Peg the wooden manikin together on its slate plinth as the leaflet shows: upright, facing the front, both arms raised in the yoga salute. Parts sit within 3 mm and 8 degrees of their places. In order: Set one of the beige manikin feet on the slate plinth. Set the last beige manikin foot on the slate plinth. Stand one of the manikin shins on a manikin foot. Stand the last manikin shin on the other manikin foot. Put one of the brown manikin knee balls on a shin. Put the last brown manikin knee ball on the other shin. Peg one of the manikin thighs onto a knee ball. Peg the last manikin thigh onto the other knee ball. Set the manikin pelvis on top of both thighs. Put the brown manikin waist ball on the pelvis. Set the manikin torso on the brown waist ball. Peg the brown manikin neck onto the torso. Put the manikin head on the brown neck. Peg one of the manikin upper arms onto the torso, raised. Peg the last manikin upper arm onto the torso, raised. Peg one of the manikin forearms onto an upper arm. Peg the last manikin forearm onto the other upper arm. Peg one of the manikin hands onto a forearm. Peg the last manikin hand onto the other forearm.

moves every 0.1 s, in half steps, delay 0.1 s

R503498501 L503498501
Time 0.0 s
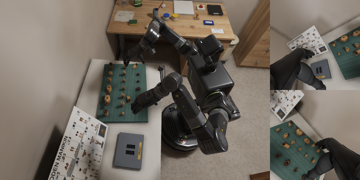C557 R494695436500600500402500482096t515488623i521606624m504606625r487607622l472604602e534677512 L508680350500600500598500517096t515512623i521394624m504394625r487393622l472396602e577670302

R503494501 L503494501
R504484500e499494498 L505484502e492500502
R505470502e500486496 L505470502e488496504
R505460502499500503500e504474496 L505460502499500503500e489484505
R505454502e507464496 L505454502e493474508
R504444500e510454493 L505444502e495466512
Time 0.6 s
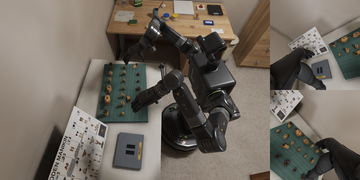C557 R495690436500600500402500482096t515488623i521606624m504606625r487607622l472604602e535674512 L508674350499600500598500518096t515512623i521394624m504394625r487393622l472396602e575668303

R503444501e507456492 L503444501e494466514
R500450500e505460493 L500450500e495468512
R500452500e508458494 L500452500e498464510
R503456501e507460496 L503456501e499466507
R503456501e508458498 L503456501e501466506
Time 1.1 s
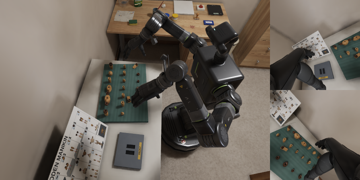C557 R495677436499600500402499482096t515488623i521606624m504606625r487607622l472604602e537662510 L508661350499600500598501517096t515512623i521394624m504394625r487393622l472396602e575659306

R503452501e507454496 L503450501e500462509
R500454500e507456496 L500454500e499462507
R500452500e507454496 L500452500e500462509
R500458500e505458497 L500458500e499466507
R501458502e505460497 L503458501e498466505
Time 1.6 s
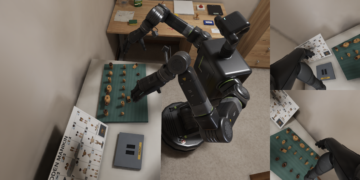C557 R495666436499600500402499482096t515488623i521606624m504606625r487607622l472604602e539651510 L508650350499600500598501517096t515512623i521394624m504394625r487393622l472396602e574649308

R503454501500500500500e504458496 L501456502e496464506
R503454501e504456496 L500454500500500500500e497462508
R502458499e503460496 L500456500e496466506
R500458500e503460496 L502458499e496466506
R500458500500500500500e503460496 L503460501e496468504
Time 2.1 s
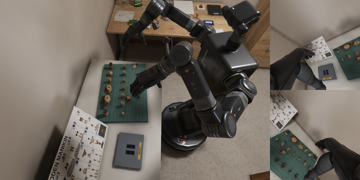C557 R495655436500600500402500482096t515488623i521606624m504606625r487607622l472604602e540641509 L508639350500600500598500517096t515512623i521394624m504394625r487393622l472396602e574640310

R501460502e501462497 L503462501e494470505
R503458501e501462497 L501458502e490470507
R503460501e499462498 L500460500e490472507
R502470499e498466501 L500468500e491478504
R502480499 L503480501e489490505
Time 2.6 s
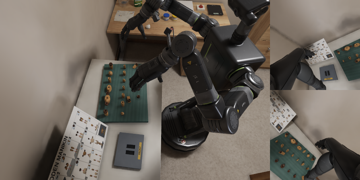C557 R494645436500600500402500483096t515488623i521606624m504606625r487607622l472604602e541631509 L508629350500600500598500518096t515512623i521394624m504394625r487393622l472396602e572633311

Le491502504
hold
hold
R504496503500500500500 L504494500500500500500
hold
